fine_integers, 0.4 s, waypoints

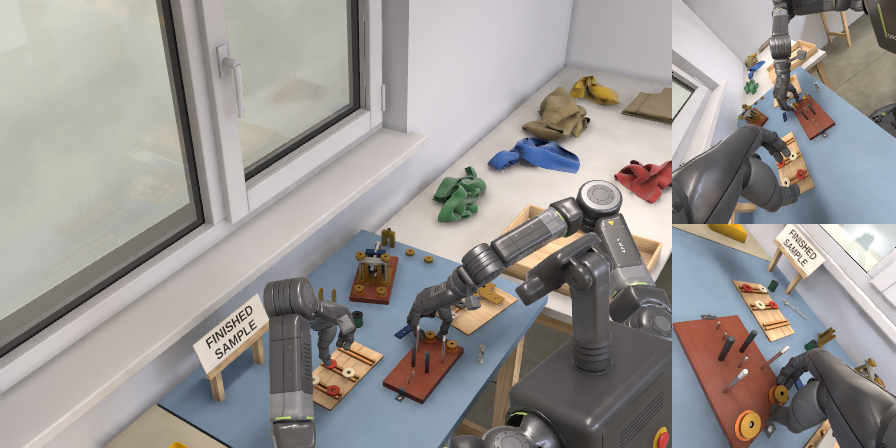R 473 -49 35, 0 -1 -100, 78 63 0, 27, tips 15 26 125, 24 68 125, 7 68 125, -10 41 64, -21 39 58. L 451 255 191, 0 0 -100, -25 97 0, 39, tips 15 -20 125, 24 -74 125, 7 -74 126, -10 -40 66, -22 -39 59. Base. Camera -361 931 1167, 64 -54 -54, -67 -75 -4
47322,-4854,3461,13479,28308,-68,2696,1484,2600,12452,2377,6803,12530,665,6788,12502,-977,4146,6446,-2139,3939,5844,45134,25476,19091,3999,-31144,22,3906,1509,-1992,12487,2379,-7375,12549,658,-7421,12563,-979,-4023,6575,-2162,-3909,5934,0,0,0

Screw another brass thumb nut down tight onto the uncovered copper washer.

47322,-4854,3461,5258,30964,80,1766,1484,3099,12452,2377,6303,12530,665,6289,12502,-978,4052,6504,-2077,3937,5902,45122,25519,19092,3995,-31122,-14,3924,1494,-1994,12498,2376,-7380,12547,655,-7426,12559,-982,-4012,6518,-2153,-3926,5954,-1,0,-1
